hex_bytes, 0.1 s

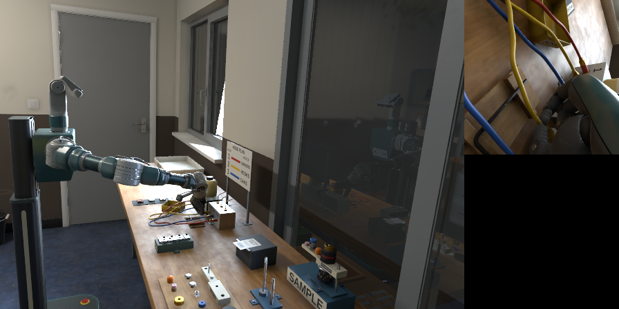R -114 623 1516, 39 91 12, -49 9 87, 0, tips 18 39 106, 19 55 107, 7 45 63, -10 43 56, -22 41 51. Base. Camera 653, 1 20 98, 100 -5 0

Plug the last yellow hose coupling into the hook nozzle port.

7D27F780B80A7CD809FFF80180D7FF8007F37FE800800800800800800800800800800800800
